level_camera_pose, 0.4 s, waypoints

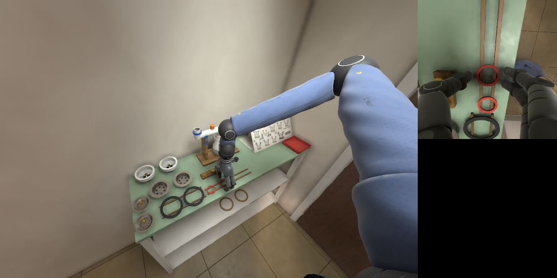R 83 692 482, 0 100 0, 47 0 -88, 62, tips 0 -43 177, 15 42 178, -15 42 178. Base. Head -8 38. Camera 718, 0 62 78, 100 0 0
R521673371500600500547500412062t500500500i500500500m500500500 B500500500 E500500

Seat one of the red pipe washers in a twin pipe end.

R521674371500600500547500412062 E501500
